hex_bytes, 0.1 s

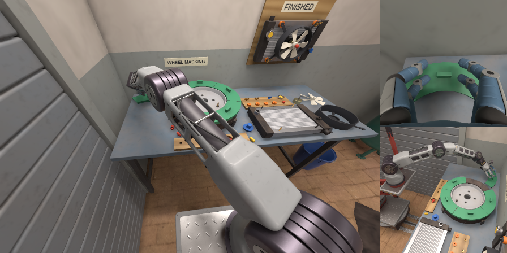R -305 478 819, -8 65 76, 99 0 10, 59, tips 18 -38 146, 18 38 147, -18 38 147, -18 -38 146. Base. Camera 551, 0 72 69, 100 0 0

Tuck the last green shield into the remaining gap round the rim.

7EB80085080080080091B8008008008008008008008108058007EF805800800800
